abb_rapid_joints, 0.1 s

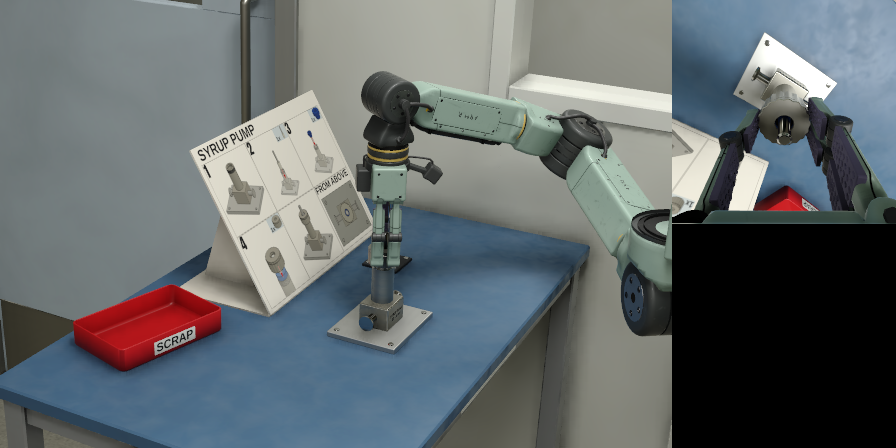R joints 54 105 -68 105 -69 106 -155, 671 10 141, 1 0 -100, -53 85 0, 48. Torso joints 566. Camera -19 1483 852, 43 -82 -38, -88 -47 2
MoveAbsJ [53.8,105.4,-68.0,104.5,-69.1,106.3,-155.4], vmax, fine, tool0;
g_MoveTo 47.9;
Set_torso [565.9];

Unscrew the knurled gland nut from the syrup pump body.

MoveAbsJ [54.2,107.8,-67.1,103.5,-66.9,106.6,-153.3], vmax, fine, tool0;
g_MoveTo 34.9;
